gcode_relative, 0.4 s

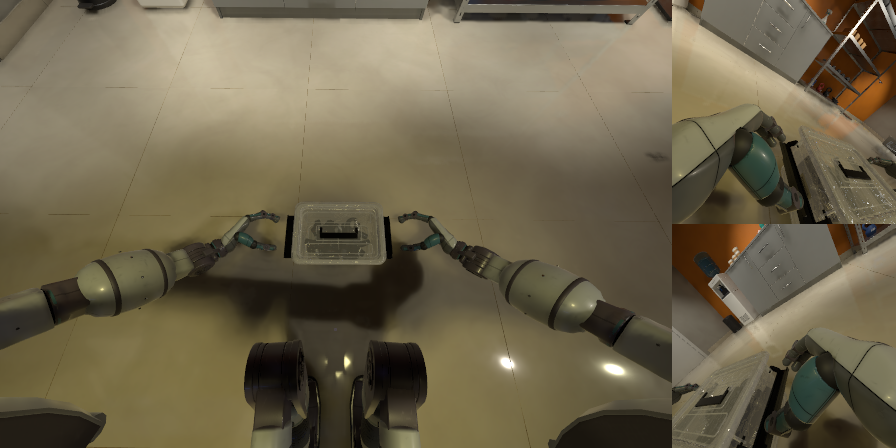R 588 -250 146, 3 91 -41, 100 -4 -2, 90, tips 22 3 153, 29 113 155, 6 113 155. L 590 231 145, 0 -91 -41, -100 -1 3, 90, tips 21 -2 153, 30 -113 155, 6 -113 154. Base. Head 0 69. Camera 321 0 919, 36 0 -93, 0 -100 0

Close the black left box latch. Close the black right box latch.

T1 G91 G1 X-4.9 Y-4.9 Z-7.6 A-3.0 B2.1 C-1.2 S89.6
T2 G91 G1 X-4.7 Y5.1 Z-7.3 A3.0 B2.2 C0.7 S90.4
